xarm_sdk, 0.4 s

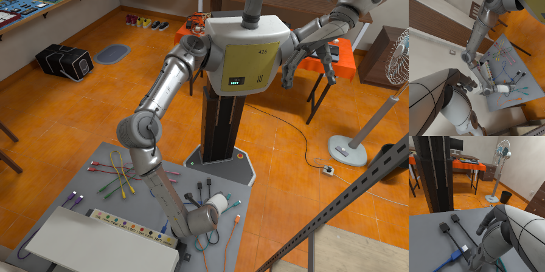R 502 -230 40, -36 -18 -91, -39 92 -2, 15, tips 16 28 122, 18 73 123, 7 47 80, -11 43 71. L 441 29 566, 50 0 -86, 13 99 8, 104, tips 9 10 133, 25 -112 135, 7 -113 135, -11 -113 131. Base. Camera 879 -369 923, -63 17 -76, 21 98 4
right.set_servo_cartesian([501.5, -230.3, 40.1, -178.5, -23.8, -157.6])
right.set_gripper_position(125)
right.move_thumb(16.0, 28.1, 121.8)
right.move_index(17.8, 72.7, 123.3)
right.move_middle(6.9, 46.5, 80.0)
right.move_ring(-10.6, 43.4, 71.4)
left.set_servo_cartesian([440.5, 29.2, 566.2, 174.6, 29.8, 169.6])
left.set_gripper_position(850)
left.move_thumb(8.8, 9.9, 133.1)
left.move_index(24.9, -112.4, 134.9)
left.move_middle(6.5, -112.6, 135.3)
left.move_ring(-11.3, -113.3, 131.3)
base.move(0.0, 0.0, 0.0)

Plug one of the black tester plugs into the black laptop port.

right.set_servo_cartesian([471.1, -252.8, 46.1, -178.1, -25.5, -188.9])
right.set_gripper_position(127)
right.move_thumb(16.6, 28.0, 121.8)
right.move_index(17.7, 73.1, 123.0)
right.move_middle(6.9, 46.6, 80.1)
right.move_ring(-10.6, 43.3, 71.5)
left.set_servo_cartesian([440.4, 29.0, 566.3, 174.5, 29.8, 169.6])
left.move_middle(6.5, -112.5, 135.3)
